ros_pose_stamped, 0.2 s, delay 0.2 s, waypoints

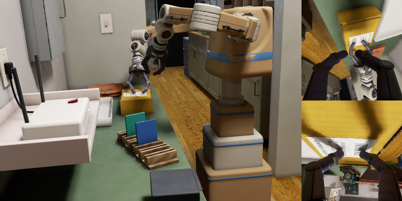R 471 -2 87, 5 57 -82, -100 3 -4, 30, tips 0 -24 146, 0 23 146. L 410 136 204, 22 -54 -82, 96 -3 28, 14, tips 0 15 146, 0 -15 147. Base. Camera 504 1606 484, -5 -96 -27, -100 7 -6
right_pose: {position: {x: 0.4711, y: -0.0020, z: 0.0874}, orientation: {x: -0.668, y: 0.680, z: 0.198, w: 0.228}}
right_gripper: {position: 0.0304}
right_thumb: {thumb_x: 0.0000, thumb_y: -0.0237, thumb_z: 0.1459}
right_index: {index_x: 0.0000, index_y: 0.0232, index_z: 0.1462}
left_pose: {position: {x: 0.4100, y: 0.1361, z: 0.2040}, orientation: {x: 0.710, y: 0.635, z: -0.103, w: 0.286}}
left_gripper: {position: 0.0138}
left_thumb: {thumb_x: 0.0000, thumb_y: 0.0150, thumb_z: 0.1455}
left_index: {index_x: 0.0000, index_y: -0.0154, index_z: 0.1470}
base: {forward: 0.0000, left: 0.0000, turn_left: 0.000}

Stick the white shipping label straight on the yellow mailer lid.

right_pose: {position: {x: 0.4711, y: -0.0020, z: 0.0974}, orientation: {x: -0.668, y: 0.680, z: 0.199, w: 0.228}}
right_gripper: {position: 0.0235}
right_thumb: {thumb_x: 0.0000, thumb_y: -0.0200, thumb_z: 0.1452}
right_index: {index_x: 0.0000, index_y: 0.0179, index_z: 0.1451}
left_pose: {position: {x: 0.4099, y: 0.1365, z: 0.2038}, orientation: {x: 0.710, y: 0.636, z: -0.106, w: 0.283}}
left_gripper: {position: 0.0140}
left_index: {index_x: 0.0000, index_y: -0.0158, index_z: 0.1468}
base: {forward: 0.0002, left: -0.0005, turn_left: 0.000}
